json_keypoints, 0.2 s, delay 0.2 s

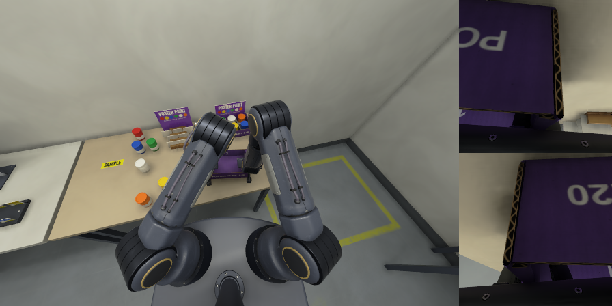R 525 -113 24, 64 -4 -76, -5 99 -9, 30. L 518 107 26, 67 3 -75, -4 100 1, 9. Base. Head -1 55. Camera 43 -2 786, 57 -1 -82, -2 -100 0
{"right": {"points": [448.0, -108.2, 115.7, 526.5, -137.5, 26.4, 524.2, -88.1, 21.9]}, "left": {"points": [438.6, 103.4, 115.3, 517.9, 121.6, 25.9, 519.0, 92.5, 25.7]}, "base": [0.0, 0.0, 0.000], "head": [-0.025, 0.962]}

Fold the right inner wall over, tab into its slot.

{"right": {"points": [454.6, -114.4, 176.0, 523.0, -135.9, 76.6, 520.6, -86.3, 76.6]}, "left": {"points": [437.3, 103.6, 109.8, 518.0, 118.0, 21.6, 518.8, 98.0, 21.4]}, "base": [0.1, 0.0, 0.000]}
